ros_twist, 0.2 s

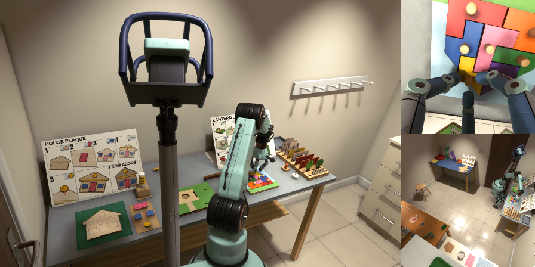R 389 -373 44, 1 0 -100, 19 98 0, 26, tips 0 -20 147, 18 10 147, -18 11 147. Base. Camera -640 329 893, 83 -29 -47, -30 -95 6

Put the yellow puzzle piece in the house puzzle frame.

twist: {linear: {x: -0.007, y: 0.004, z: 0.045}, angular: {x: -0.33, y: -0.19, z: 0.02}}
gripper: {position: 0.025}
thumb: {thumb_x: 0.000, thumb_y: 0.000, thumb_z: 0.000}
index: {index_x: 0.000, index_y: 0.000, index_z: 0.000}
middle: {middle_x: 0.000, middle_y: 0.000, middle_z: 0.000}
cmd_vel: {linear: {x: 0.000, y: 0.000}, angular: {z: 0.00}}
